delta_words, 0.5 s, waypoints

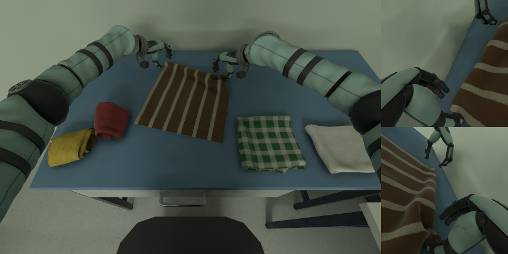R 116 459 509, -9 99 10, -66 -14 74, 40, tips 13 13 104, 18 66 105, 4 66 105. L -104 456 578, 18 96 20, -64 27 -72, 40, tips 13 -13 105, 18 -66 105, 4 -66 105. Base. Head 0 48. Camera 1296, 0 86 51, 100 0 0

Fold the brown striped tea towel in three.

R right 8 up 43 near 8 cw 6 open 1t500500500i500500500m500500500 L left 12 up 42 near 15 tipnear 2 ccw 7 tipleft 1 open 1t500501500i500501500 B500500500 E500499
